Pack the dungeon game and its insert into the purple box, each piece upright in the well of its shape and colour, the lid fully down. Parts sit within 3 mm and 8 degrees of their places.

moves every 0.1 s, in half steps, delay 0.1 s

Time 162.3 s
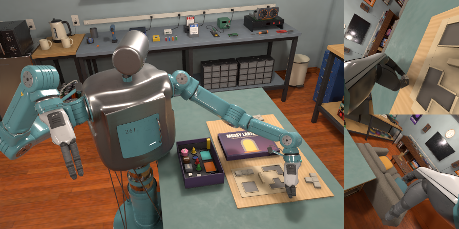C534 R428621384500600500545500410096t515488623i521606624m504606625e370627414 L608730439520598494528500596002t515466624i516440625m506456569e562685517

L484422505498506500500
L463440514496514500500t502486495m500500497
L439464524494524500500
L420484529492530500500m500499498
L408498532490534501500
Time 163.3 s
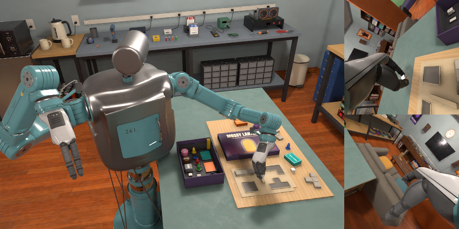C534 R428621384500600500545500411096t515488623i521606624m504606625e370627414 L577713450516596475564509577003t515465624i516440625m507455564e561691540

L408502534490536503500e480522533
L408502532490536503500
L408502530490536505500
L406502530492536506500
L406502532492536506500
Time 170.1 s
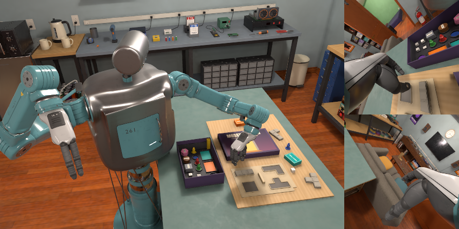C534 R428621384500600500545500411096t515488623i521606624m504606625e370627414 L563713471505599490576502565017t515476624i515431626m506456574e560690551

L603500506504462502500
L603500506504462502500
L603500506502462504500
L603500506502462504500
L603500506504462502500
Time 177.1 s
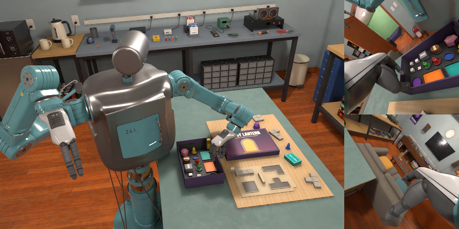C534 R428621384500600500545500411096t515488623i521606624m504606625e370627414 L538713478492598484585515550016t515475625i515432625m506457574e554695559

L550500503514468495500
L550500505514468495500
L546504503514470495500
L542508501514470497500
L532520500510478497500
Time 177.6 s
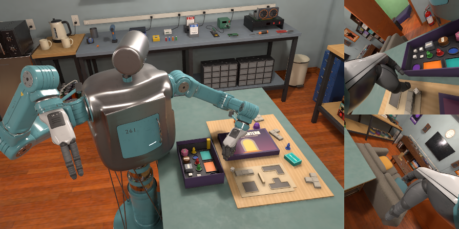C534 R428621384500600500545500410096t515488623i521606624m504606625e370627414 L552714479499600497566503575016t515475625i515432625m506457574e557691562

L520534503
L510530503502498498500
L504514502
L500504500500500500500
hold
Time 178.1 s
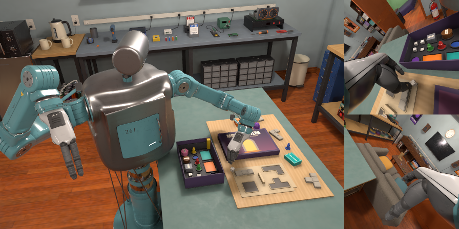C534 R428621384500600500545500410096t515488623i521606624m504606625e370627414 L556719480500600500560500580016t515475625i515432625m506457574e556691562

hold
L500518498500496500500
L498538496500492500500
L498548498500492500500
L500546500
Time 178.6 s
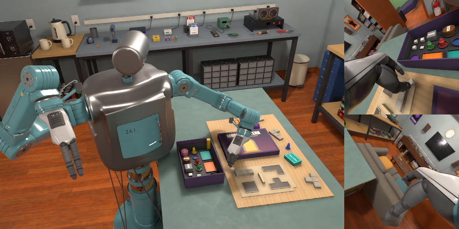C534 R428621384500600500545500410096t515488623i521606624m504606625e370627414 L556724479500600500558500582016t515475625i515432625m506457574e554693563

L500542500500498500500
L500536500
L500522500
hold
L500500500
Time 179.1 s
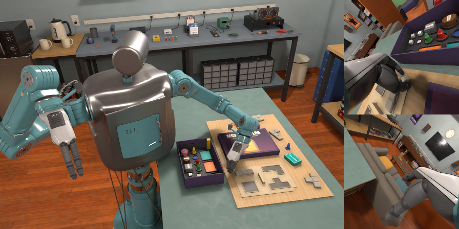C534 R428621384500600500545500410096t515488623i521606624m504606625e370627414 L556733480500600500556500583016t515475625i515432625m506457574e551696564

Lt500496500i500502500
Lt500493500i500508500
Li500510500
Lt500495500i500505500
Lt499495500i500504500
Lt500497499i501503499
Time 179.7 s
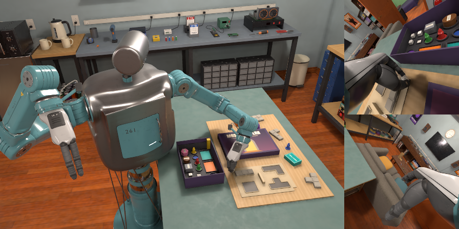C534 R428621384500600500545500410096t515488623i521606624m504606625e370627414 L556733480500600500556500583005t516468625i515439626m506457574e551696564

Lt500493497i501509497m500500498
Lt501489496i502513495m500500497
Lt502488496m500500497
Li502512496m500500497
Lt501488496m500500497
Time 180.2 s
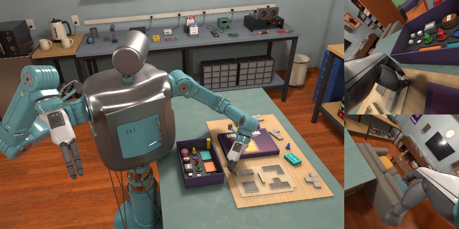C534 R428621384500600500545500410096t515488623i521606624m504606625e370627414 L556733480500600500556500583003t515467624i516441625m506456571e551696564

Lm500500497
Lm500500497
hold
L502486498m500500497e500502496
L502464496
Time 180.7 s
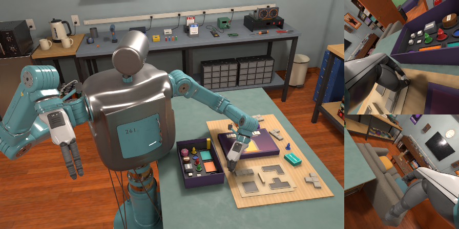C534 R428621384500600500545500410096t515488623i521606624m504606625e370627414 L556733480500600500556500583003t515467624i516441625m506456567e551696564

L507458484500508500500m500500497
L516472469500520500500
L523490456500532500500
L529496448500536500500m500499498
L531498444500538500500
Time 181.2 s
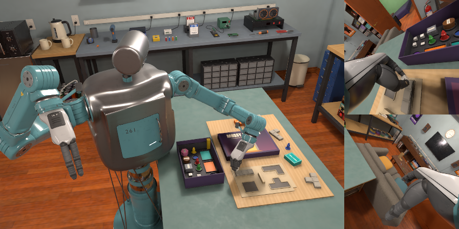C534 R428621384500600500545500410096t515488623i521606624m504606625e370627414 L560726472500600500569500572003t515467624i516441625m506456564e557694555

L530500442500538500500
L529502444498538498500
L529502446498538498500
L523508456500530498500
L514524471500518498500
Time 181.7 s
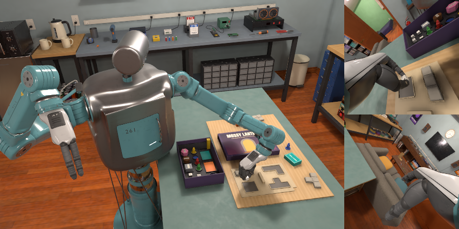C534 R428621384500600500545500410096t515488623i521606624m504606625e370627414 L568726458500600500589500545004t515467624i516441625m506455562e561690530

L507532488500508500500
L502530496
L500520500
L498510500500500498500
L500502500
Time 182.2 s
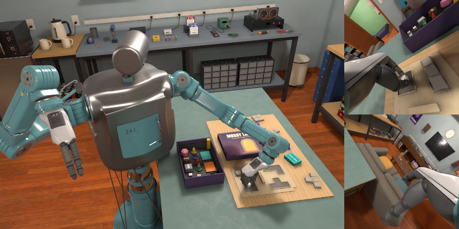C534 R428621384500600500545500410096t515488623i521606624m504606625e370627414 L569733456500600500592500539004t515467624i516441625m506455562e560690523

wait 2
Lt501491498i501509497
Lt500497499i500503499
Lt500501500i500499500
Lt500501500i500499500
Lt500502500i500498500
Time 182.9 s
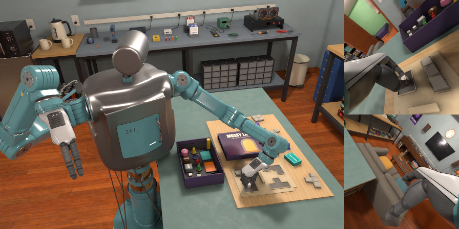C534 R428621384500600500545500410096t515488623i521606624m504606625e370627414 L569733455500600500592500539006t515468624i516440625m506455562e560690523

Lt500502500i500498500
Lt500505500i499494500m500500502
Lt500504500
Li500496500m500500505
Li500498500m500501508
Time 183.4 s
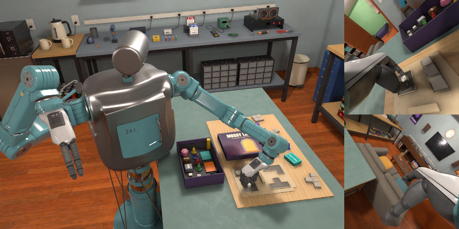C534 R428621384500600500545500410096t515488623i521606624m504606625e370627414 L569733456500600500592500539013t515473624i515434625m506455564e560690523

Li500498500
Lm500499504
Li500498500m500500502
L500496500m500500502
L500490500
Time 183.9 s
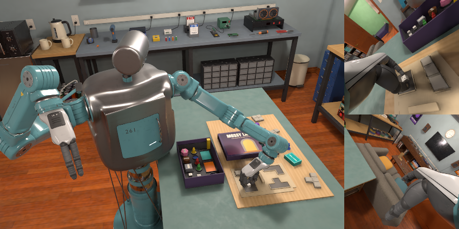C534 R428621384500600500545500410096t515488623i521606624m504606625e370627414 L569733456500600500592500539015t515474624i515432625m506456572e560690523

L502470500m500500502
L504454500500498502500i499501500
L504464500505488510500i500501500
L504486500507480518500
L504498500509474523500
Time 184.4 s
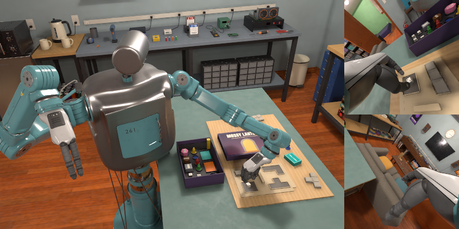C534 R428621384500600500545500410096t515488623i521606624m504606625e370627414 L569725456496600502590503544015t515474624i515432625m506456574e561688523

L504500500509474523500
L504500500509472523500
L504500500509472523500
L506500500509472523500
L506502500509472523500
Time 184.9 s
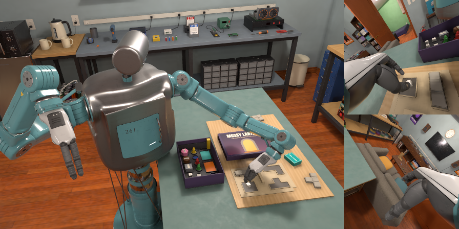C534 R428621384500600500545500410096t515488623i521606624m504606625e370627414 L570725456473596506574516566015t515474624i515432625m506456574e561689521

L506500500509472523500
L504500500509474521500
L504500500509474521500
L506502502509472523500
L506502502509472523500
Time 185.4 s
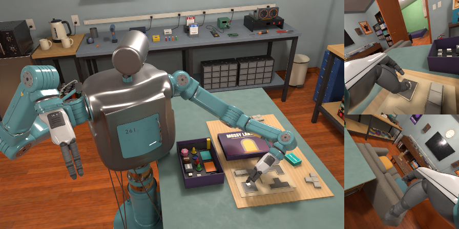C534 R428621384500600500545500410096t515488623i521606624m504606625e370627414 L570725456452588505551523583015t515474624i515432625m506456574e560690522

L504502502509472523500
L502502502509472523500
L502502502509472523500
L504502502509474523500
L504500502509474523500
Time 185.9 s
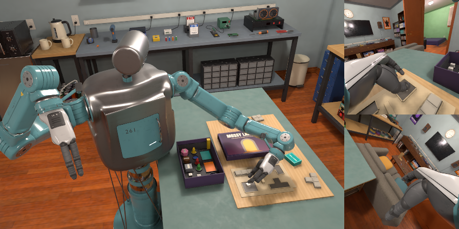C534 R428621384500600500545500410096t515488623i521606624m504606625e370627414 L571725456434575497523523594015t515474624i515432625m506456574e559693526

L504500502509472523500
L502502504509472523500
L502502504509472523500
L502502502509472523500
L502502502509472523500
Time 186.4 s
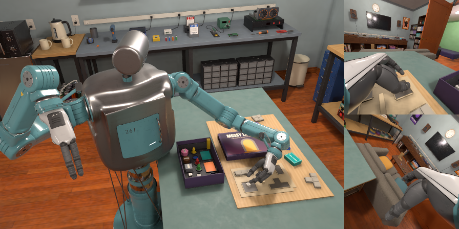C534 R428621384500600500545500410096t515488623i521606624m504606625e370627414 L571724456422560485494517598015t515474624i515432625m506456574e556697532

L502502504509474523500
L502504504509474523500
L502504504509474521500
L500502504507474520500
L498500502507478518500
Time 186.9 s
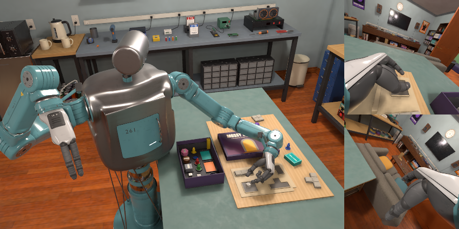C534 R428621384500600500545500410096t515488623i521606624m504606625e370627414 L572724456416545470468504595015t515474624i515432625m506456574e552702539

L498500500505488512500
hold
L502500500
hold
hold
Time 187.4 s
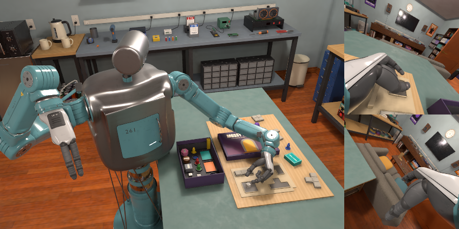C534 R428621384500600500545500410096t515488623i521606624m504606625e370627414 L571724456416540465461499592015t515474624i515432625m506456574e550703543

L500514500
L500528500
L498534500
L500532500498500498500
L500530500
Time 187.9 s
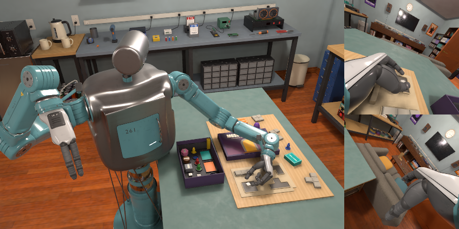C534 R428621384500600500545500410096t515488623i521606624m504606625e370627414 L571729456416541465461500592015t515474624i515432625m506456574e549704542

L502528500
L502518500
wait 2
Lt499499500i500502500
Lt498493500i500507500
Lt498498500i500504500
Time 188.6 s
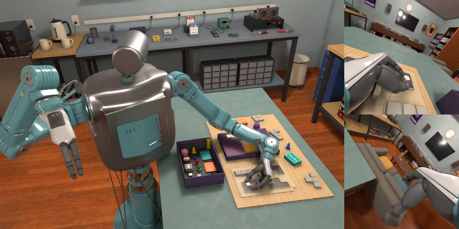C534 R428621384500600500545500410096t515488623i521606624m504606625e370627414 L572734456416541464461501592014t517473624i515432625m506456574e549705539

Lt499496499i500504499m500500499
Lt500492498i501508498m500500497
Lt500488497i501511497
Lt500492498i501508498m500500497
Lt500494499i501506499m500500497
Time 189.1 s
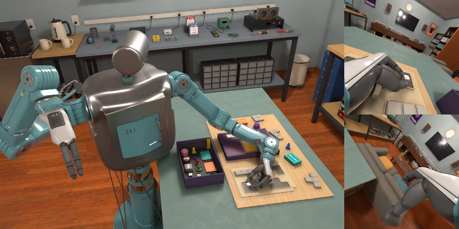C534 R428621384500600500545500410096t515488623i521606624m504606625e370627414 L572734456416541464461501592003t516466623i516440624m507456571e549705539

Li501506498m500500497
Lt500492498i501507498m500500497
Li501508498m500500497
Lt500491498m500500497
Lm500500497
Lt501490497i502509497m500500497
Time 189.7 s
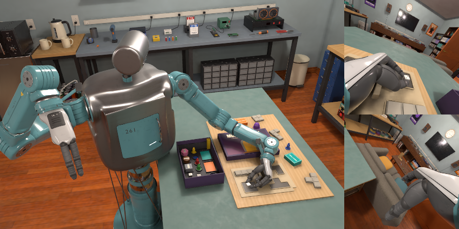C534 R428621384500600500545500410096t515488623i521606624m504606625e370627414 L572734456416541464461501592003t516466624i516440625m507456566e549705539

hold
Li502510497m500499498
L500484500
L500456500t501490497
L498430502i501511496
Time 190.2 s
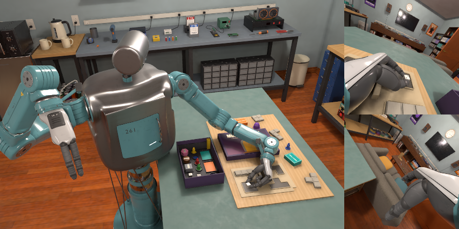C534 R428621384500600500545500410096t515488623i521606624m504606625e370627414 L572733456416541464461501592003t516466624i517440625m507455563e549705540

L496416502t501489497
L490424503500506496500i501512496e518482525
L482446505499514490500t501488496e519480515
L474470506499522484500
L472482506497526480500
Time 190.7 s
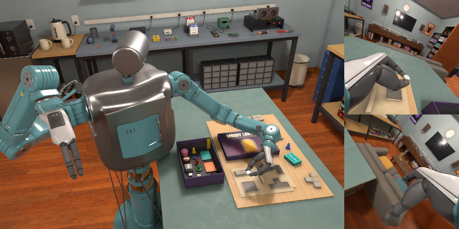C534 R428621384500600500545500410096t515488623i521606624m504606625e370627414 L569715457416544468465502594003t516466624i516440625m507455562e552701546

L472490508497530476500
L469494510499530476500
L467496510499530476500
L466496508499530476500
L466498508499528476500
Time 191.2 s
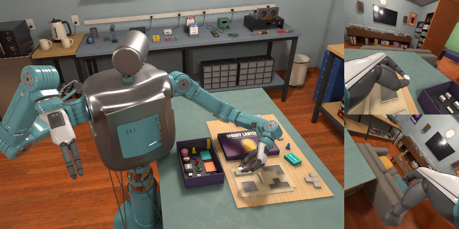C534 R428621384500600500545500410096t515488623i521606624m504606625e370627414 L562713460422561488491508599003t516466624i516440625m507455562e555698545

L464498508499528476500
L463496510497530476500
L463496512493530478500
L465498512489528481500
L465498512487528481500
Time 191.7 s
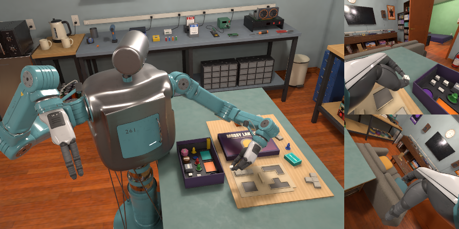C534 R428621384500600500545500410096t515488623i521606624m504606625e370627414 L553713463436577505520510598003t516466624i516440625m507455562e557696544

L463498512487528481500
L463498512487530481500
L463498512485530481500
L463498512485530481500
L463498512485528481500
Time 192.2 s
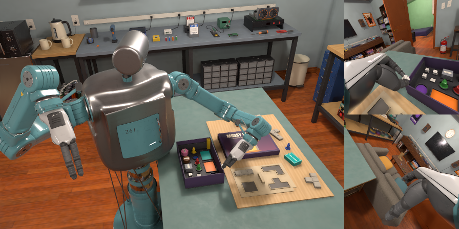C534 R428621384500600500545500410096t515488623i521606624m504606625e370627414 L544713466453588509546516587003t516465624i516440625m507455562e557696545

L465498512487528481500
L465500512485528483500
L465500514483530487500
L463500514479530489500
L465498514477528491500
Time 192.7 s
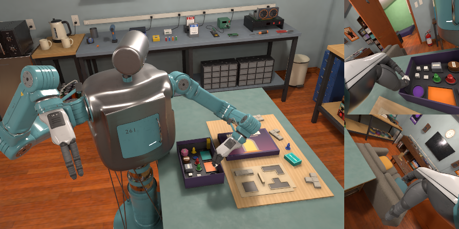C534 R428621384500600500545500410096t515488623i521606624m504606625e370627414 L535713470470595506570517569003t516465624i516440625m507455562e556697546

L465498514477528491500
L467500514478530493500
L465500514478530493500
L465500516480528493500
L465500516477528491500
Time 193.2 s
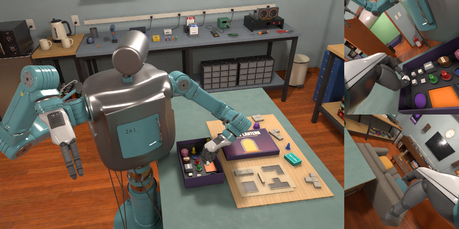C534 R428621384500600500545500410096t515488623i521606624m504606625e370627414 L526713473478597493587523544003t516465624i516440625m507455562e554699548

L467500516477530491500
L471502514480526493500
L477508511486520495500
L486508507492512498500
L494504502496506500500
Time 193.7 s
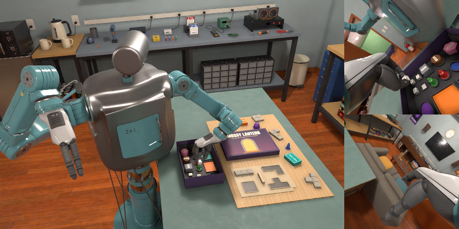C534 R428621384500600500545500410096t515488623i521606624m504606625e370627414 L518714476482596480596522519003t516465624i516440625m507455562e551701551

hold
hold
L502524500
L502550502498500502500
L502560502
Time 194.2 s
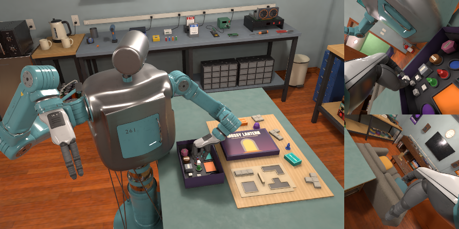C534 R428621384500600500545500410096t515488623i521606624m504606625e370627414 L517716476481596478596522516003t516465624i516440625m507455562e550702552

L504556500498500502500
L502552498
L500546498
L500532500
L502518500
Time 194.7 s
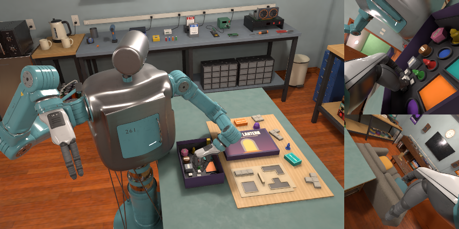C534 R428621384500600500545500410096t515488623i521606624m504606625e370627414 L518730476479595477596524515003t516465624i516440625m507455562e545705555

L502508498
L504504496
L502504498496500492500e494504504
L498504500489500487500
L496506502487498483500
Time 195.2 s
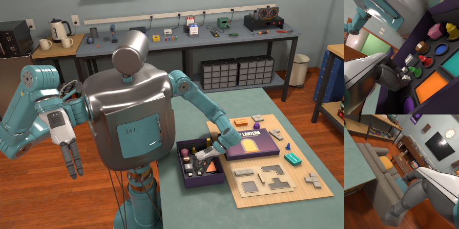C534 R428621384500600500545500410096t515488623i521606624m504606625e370627414 L518733476481595476596523515003t516465624i516440625m507455562e545706556

L496506502487498481500
L496506502487500481500
L494506500487500483500
L494506502487500483500
L494508502489500485500
